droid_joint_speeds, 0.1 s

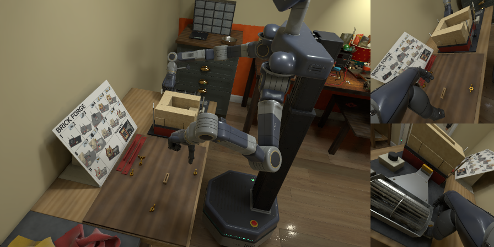R joints 28 68 -80 32 108 -79 -93, 583 -202 35, -6 0 -100, 0 100 0, 30, tips 14 15 125, 15 77 126, 6 44 74, -10 41 66, -21 39 60. L joints 87 52 -46 89 78 -104 -54, 380 460 191, 0 0 -100, -76 65 0, 80, tips 15 1 124, 24 -94 126, 7 -94 126, -10 -41 66, -21 -39 60. Torso joints 601. Base. Camera 282 1131 832, 12 -80 -59, -98 -20 8

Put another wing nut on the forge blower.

[0.03, -0.02, -0.01, 0.14, -0.03, 0.04, 0.10, 0.70, 0.000, 0.000, 0.000, 0.000, 0.000, 0.000, 0.000, 0.000, 0.000, 0.000, 0.000, 0.000, 0.000, 0.000, 0.000, 0.00, 0.00, 0.00, 0.00, 0.00, 0.00, 0.00, 0.17, 0.000, 0.000, 0.000, 0.000, 0.000, 0.000, 0.000, 0.000, 0.000, 0.000, 0.000, 0.000, 0.000, 0.000, 0.000, 0.000, 0.000, 0.000, 0.00]
